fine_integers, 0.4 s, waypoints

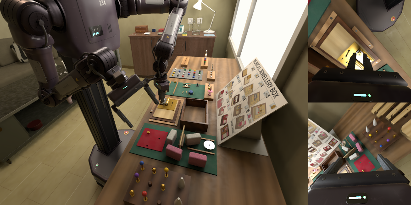R 439 -182 230, 56 7 -82, -36 -88 -32, 110. L 346 134 60, 0 0 -100, -79 62 0, 20. Base. Camera 674 -489 550, -42 69 -59, 87 49 -5
43940,-18223,23005,-27394,6613,-8184,11000,34605,13403,5962,-13703,28249,-13,2025,0,0,0

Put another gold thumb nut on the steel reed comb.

43908,-18178,23038,-27401,6612,-8192,11000,33741,19886,6531,-19977,24240,29,2325,-8,-2,0
